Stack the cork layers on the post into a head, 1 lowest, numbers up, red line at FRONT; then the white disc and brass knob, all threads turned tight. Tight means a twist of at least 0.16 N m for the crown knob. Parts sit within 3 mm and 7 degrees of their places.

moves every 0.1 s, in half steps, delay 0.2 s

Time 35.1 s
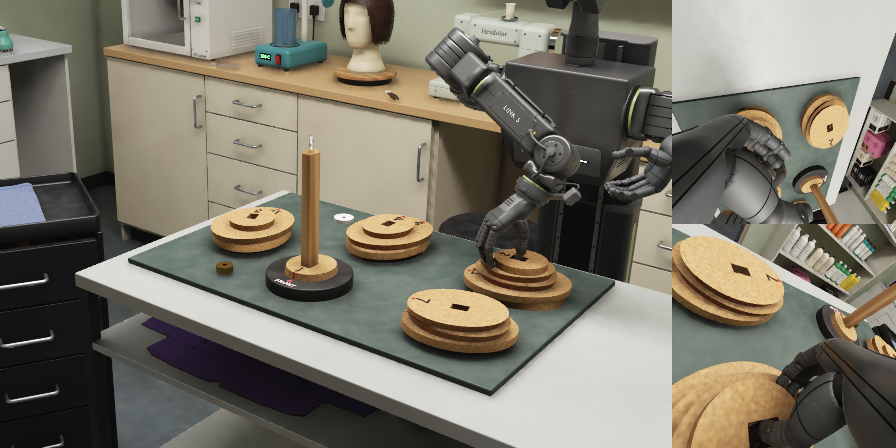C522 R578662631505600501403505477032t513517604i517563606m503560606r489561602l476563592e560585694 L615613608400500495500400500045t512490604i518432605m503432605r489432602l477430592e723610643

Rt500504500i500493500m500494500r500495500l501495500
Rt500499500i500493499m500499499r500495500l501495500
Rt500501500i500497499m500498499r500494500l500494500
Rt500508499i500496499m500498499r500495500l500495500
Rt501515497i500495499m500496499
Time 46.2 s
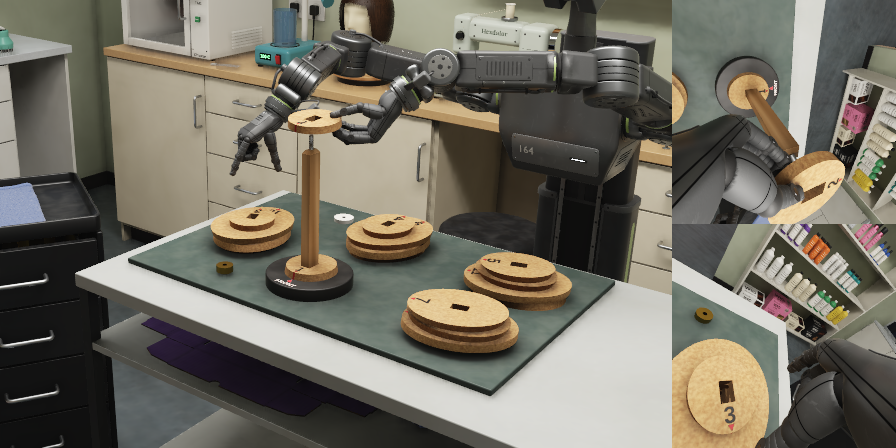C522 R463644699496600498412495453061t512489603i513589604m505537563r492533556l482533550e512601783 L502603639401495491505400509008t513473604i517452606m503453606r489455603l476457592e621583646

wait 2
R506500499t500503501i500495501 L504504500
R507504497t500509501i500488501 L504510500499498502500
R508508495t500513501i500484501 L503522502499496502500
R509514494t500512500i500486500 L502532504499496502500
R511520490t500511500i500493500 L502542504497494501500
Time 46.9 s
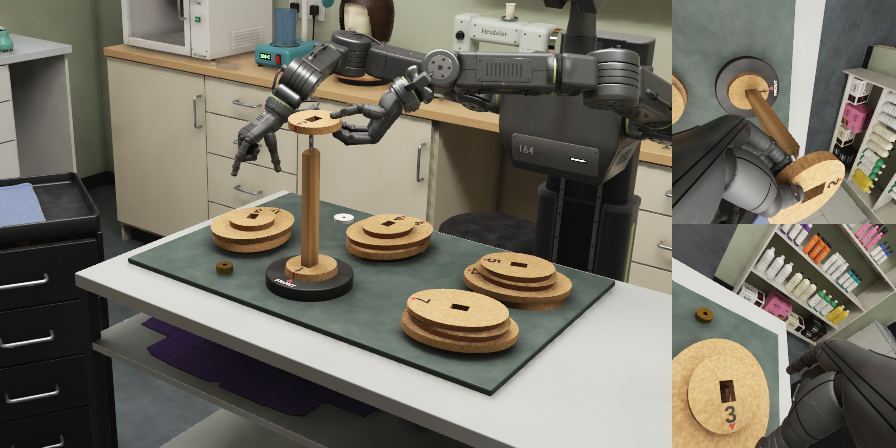C522 R464645699496600498412495453047t513497605i513578605m505537563r492533556l482533550e512601783 L502605639401494491505401509008t513473604i517452606m503453606r489455603l476457592e621583646

R515524488t500504500 L502546504497494501500
R515526488t500507500i500492500m500500499r500501499l500500499 L501542503497494501500
R516526486t500502500i500497500 L501532503
R516526486t500504500 L503520502e492518497
R516526486t500504500i500497500 L503510502e494520494
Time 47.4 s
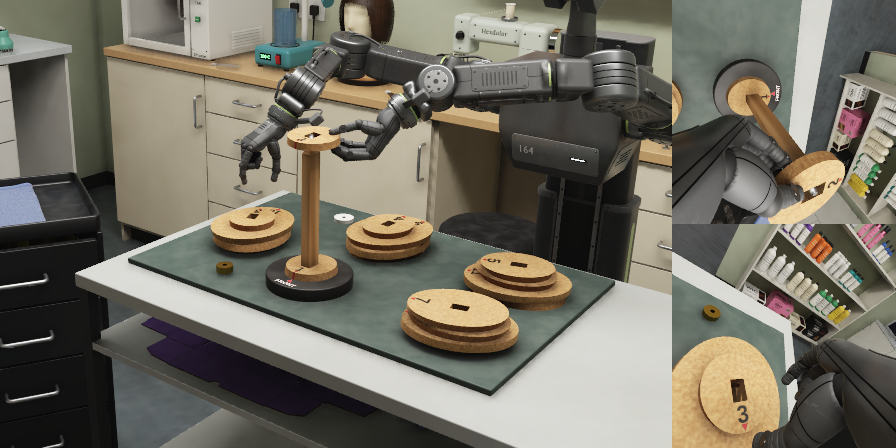C522 R466650697495600498412495453030t513509604i513566605m505537562r492534555l482533550e511601782 L501613640401493487505401511008t513473604i517452606m503453606r489455603l476457592e619585646

R515526488t500502500i500501500m500500501r500500501 Le497520493
R513526487
R513528487
R513528487 L504498500
R511532490
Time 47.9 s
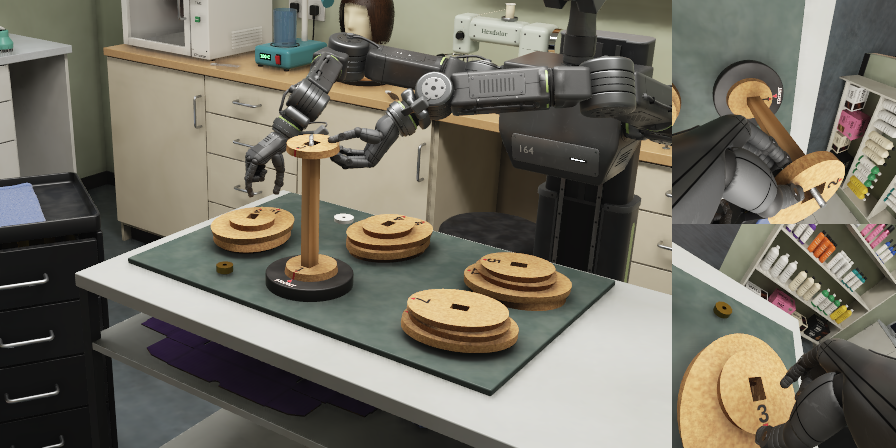C522 R468655694496600498412495453028t513511605i513567605m505537563r492534556l482533550e511602779 L501614640401494487505401511008t513473604i517452606m503453606r489455603l476457592e619587645

R510534492
R508534495
R506534499
R504526500
R504518500
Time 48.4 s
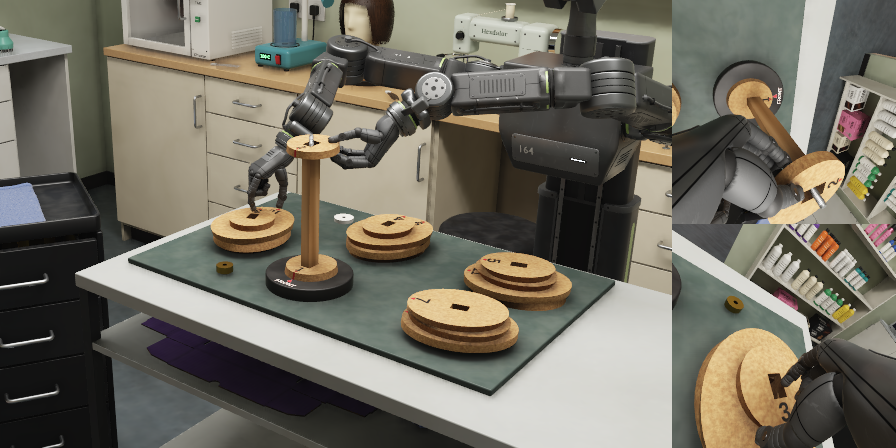C522 R469662692496600498412495453029t513511604i513568605m505537563r492534556l482533550e510604777 L501614640401494487505401511008t513473604i517452606m503453606r489455603l476457592e619587645

R504510500
hold
hold
hold
R502498501
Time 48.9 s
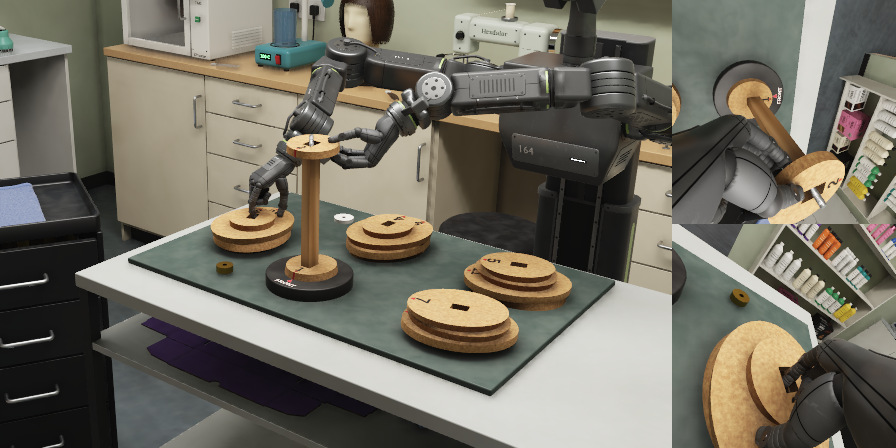C522 R469665692496600498412495453029t513511604i513568605m505537563r492534556l482533550e510604777 L501614640401494487505401511008t513473604i517452606m503453606r489455603l476457592e619587645

Rt500502500i500497500 Lt500488497i500507498m500504498r500501500
Rt500505500i500495500 Lt500496499i500502499m500501499
Lt500501500i500499500m500499500r500499500l500499500
Rt500505500i500495500 Lt500501500i500499500m500499500r500499500l500498500
Rt500504500i500496500 Lt500502500i500498500m500498500r500498500l500497500
Rt500504500i500496500 Lt500502500i500498500m500497500r500497500l500497500
Rt500504500i500496500 Lt500505500i500494500m500493500r500493499l500493500
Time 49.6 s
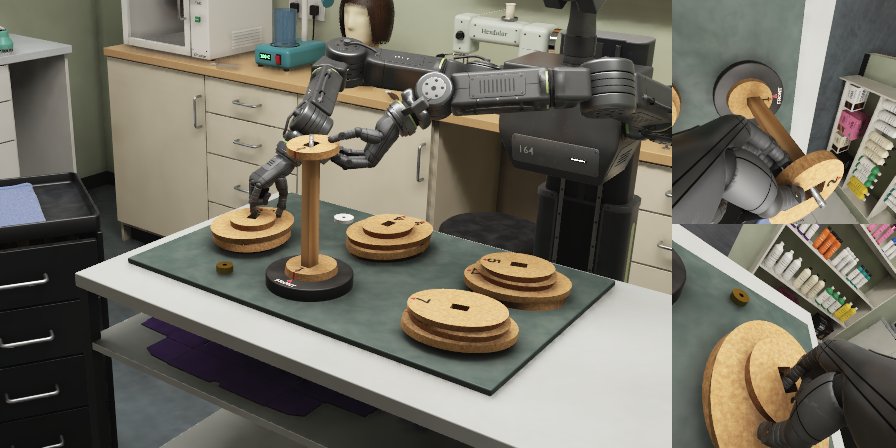C522 R469665692496600498412495453021t513516605i513562605m505537563r492534556l482533550e510604777 L501614640401494487505401511012t513475605i517450606m503451606r489454603l476455592e619587645

Rt500504500i500496500 Lt500509500i500489500m500488500r500486500l500485500
Rt500505500i500496500 Lt500513500i500485500m500484500r500483499l500479500
Rt500503499i500497499 Li500487500m500487500l500483500
Rt500509498i501492498m500500498r500500498l500500499 Lr500490499l501490500
Rt501514497i502487497m500500497l501500498 Ll501495500
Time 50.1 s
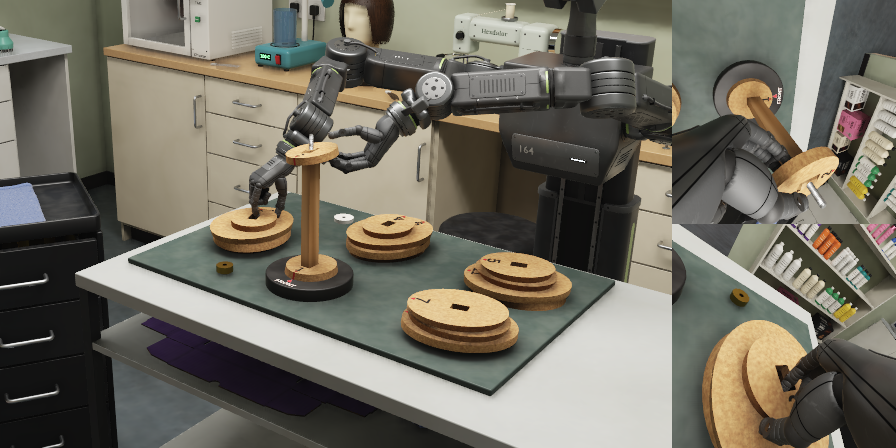C522 R469665692496600498412495453017t513519605i513559605m505537563r492534556l482533550e510604777 L501614640401494487505401511036t513486605i517437606m503437606r489439603l476438592e619587645

Rt501514497i502487497r500500497
Rt501514497i502487497m500500497l501501498 L503496502i501500500
Ri502486496m500500497r500500498l501500498
Rr500500498l500500498 L502500501
Rm500500497r500500498l500500498 L500504500
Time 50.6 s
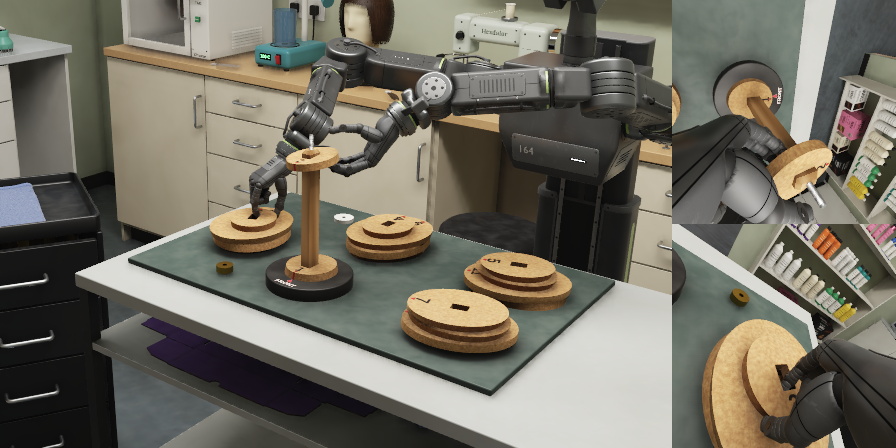C522 R469665692496600498412495453015t513520604i513558605m505537558r492534553l483533547e510604777 L501614640401494487505401511046t513490605i518431606m503432606r489431602l477430592e619587645

L500512500
Rm500500497r500500498l500500498 L500520500t500499500
L503538499
L504558500
Rm500501498r500501498l500501499 L504584500e491552487
